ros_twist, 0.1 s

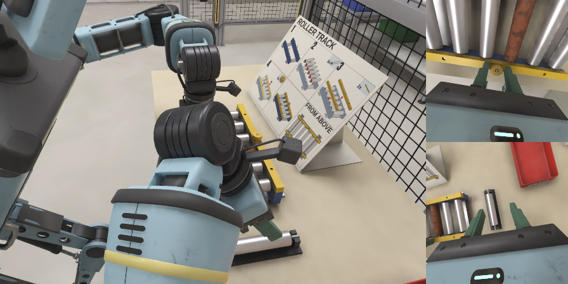R 549 -203 176, 53 6 -85, 10 -99 0, 55. L 462 97 82, -1 1 -100, 4 -100 -1, 34. Base. Camera 425 -473 564, 10 76 -65, 99 -10 4

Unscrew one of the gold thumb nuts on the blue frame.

right_twist: {linear: {x: 0.000, y: 0.000, z: 0.000}, angular: {x: 0.00, y: 0.00, z: 0.00}}
right_gripper: {position: 0.055}
left_twist: {linear: {x: 0.005, y: -0.002, z: -0.002}, angular: {x: -0.03, y: 0.02, z: -2.07}}
left_gripper: {position: 0.034}
cmd_vel: {linear: {x: 0.000, y: 0.000}, angular: {z: 0.00}}
